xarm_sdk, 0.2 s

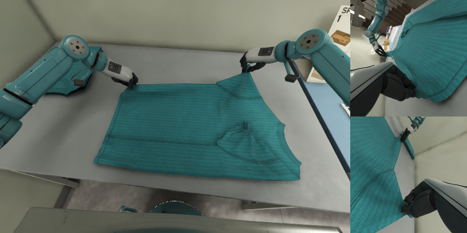R 682 -265 100, 42 -3 -91, 36 93 13, 0, tips 14 37 125, 21 50 126, 4 51 127. L 601 217 61, 37 -2 -93, 6 100 0, 0, tips 12 -37 125, 21 -49 125, 3 -49 126. Base. Head 3 56. Camera 162 4 494, 56 3 -83, 5 -100 0
right.set_servo_cartesian([682.0, -265.4, 100.0, 171.8, 23.6, 155.7])
right.set_gripper_position(0)
right.move_thumb(14.2, 36.6, 125.3)
right.move_index(21.4, 50.4, 125.5)
right.move_middle(3.7, 51.3, 127.0)
left.set_servo_cartesian([601.1, 216.8, 61.0, -180.0, 21.5, 176.5])
left.set_gripper_position(0)
left.move_thumb(12.3, -37.1, 125.1)
left.move_index(21.2, -48.9, 125.2)
left.move_middle(3.4, -49.2, 125.6)
base.move(0.0, 0.0, 0.0)
head.move(3.1, 56.0)

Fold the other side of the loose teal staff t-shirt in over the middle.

right.set_servo_cartesian([672.1, -263.9, 113.1, 172.0, 24.3, 156.8])
right.move_thumb(20.0, 76.3, 104.5)
right.move_index(18.0, 26.0, 112.7)
right.move_middle(5.3, 35.2, 117.3)
left.set_servo_cartesian([596.5, 217.5, 63.2, -179.6, 23.0, 176.6])
left.move_thumb(19.9, -77.2, 104.4)
left.move_index(18.2, -24.3, 112.0)
left.move_middle(5.3, -36.5, 118.4)
base.move(0.2, -0.1, 0.0)
head.move(3.3, 56.0)
